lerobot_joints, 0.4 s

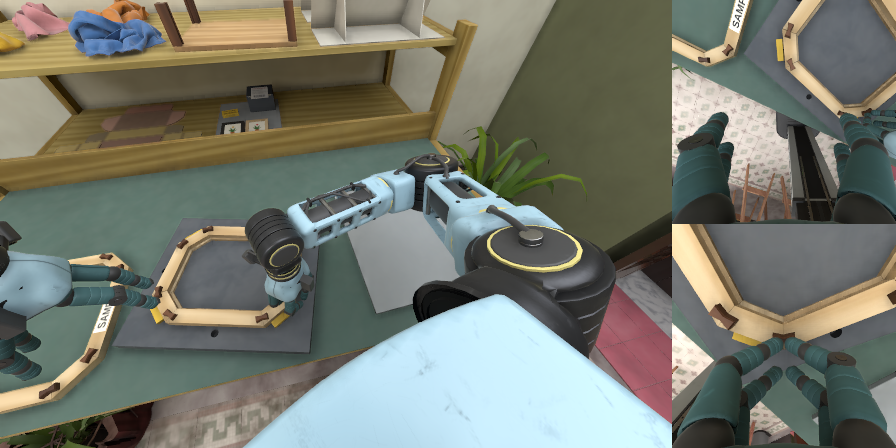R joints 61 42 -79 131 67 -96 148, 321 -99 925, 1 0 -100, 46 -89 0, 1, tips 18 -8 130, 19 9 130, -19 9 131, -19 -9 131. L joints 104 49 -86 120 -75 98 -18, 383 147 1103, 0 0 -100, 0 -100 0, 112, tips 19 66 131, 19 -66 131, -19 -66 131, -19 66 131. Torso joints 735. Base. Head -39 52. Camera 110 -47 1429, 48 -39 -78, -62 -78 0
{"right_j1.pos": 61.2, "right_j2.pos": 42.4, "right_j3.pos": -79.3, "right_j4.pos": 130.9, "right_j5.pos": 67.4, "right_j6.pos": -96.2, "right_j7.pos": 147.6, "right_grip.pos": 1, "right_thumb_x.pos": 18.4, "right_thumb_y.pos": -8.3, "right_thumb_z.pos": 129.9, "right_index_x.pos": 18.6, "right_index_y.pos": 8.7, "right_index_z.pos": 129.9, "right_middle_x.pos": -18.6, "right_middle_y.pos": 9.4, "right_middle_z.pos": 131.2, "right_ring_x.pos": -18.6, "right_ring_y.pos": -9.4, "right_ring_z.pos": 131.0, "left_j1.pos": 104.2, "left_j2.pos": 48.9, "left_j3.pos": -86.0, "left_j4.pos": 119.7, "left_j5.pos": -74.6, "left_j6.pos": 97.9, "left_j7.pos": -17.7, "left_grip.pos": 100, "left_thumb_x.pos": 18.6, "left_thumb_y.pos": 66.1, "left_thumb_z.pos": 131.0, "left_index_x.pos": 18.6, "left_index_y.pos": -66.1, "left_index_z.pos": 131.1, "left_middle_x.pos": -18.6, "left_middle_y.pos": -66.1, "left_middle_z.pos": 131.1, "left_ring_x.pos": -18.6, "left_ring_y.pos": 66.1, "left_ring_z.pos": 131.0, "t1.pos": 735.0, "forward.pos": 0.0, "left.pos": 0.0, "turn_left.pos": 0.0, "pan.pos": -38.6, "tilt.pos": 51.7}

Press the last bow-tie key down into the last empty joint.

{"right_j1.pos": 60.0, "right_j2.pos": 42.0, "right_j3.pos": -80.7, "right_j4.pos": 129.0, "right_j5.pos": 65.9, "right_j6.pos": -95.0, "right_j7.pos": 146.6, "right_grip.pos": 2, "right_thumb_x.pos": 18.4, "right_thumb_y.pos": -8.8, "right_thumb_z.pos": 130.6, "right_index_x.pos": 18.6, "right_index_y.pos": 8.3, "right_index_z.pos": 130.6, "right_middle_x.pos": -18.6, "right_middle_y.pos": 5.4, "right_middle_z.pos": 130.2, "right_ring_x.pos": -18.6, "right_ring_y.pos": -5.5, "right_ring_z.pos": 130.0, "left_j1.pos": 104.1, "left_j2.pos": 48.5, "left_j3.pos": -86.1, "left_j4.pos": 118.9, "left_j5.pos": -74.6, "left_j6.pos": 98.1, "left_j7.pos": -18.1, "left_grip.pos": 100, "left_thumb_x.pos": 18.6, "left_thumb_y.pos": 66.1, "left_thumb_z.pos": 131.0, "left_index_x.pos": 18.6, "left_index_y.pos": -66.1, "left_index_z.pos": 131.1, "left_middle_x.pos": -18.6, "left_middle_y.pos": -66.1, "left_middle_z.pos": 131.1, "left_ring_x.pos": -18.6, "left_ring_y.pos": 66.1, "left_ring_z.pos": 131.0, "t1.pos": 733.7, "forward.pos": 0.0, "left.pos": 0.1, "turn_left.pos": 0.0, "pan.pos": -38.6, "tilt.pos": 51.7}
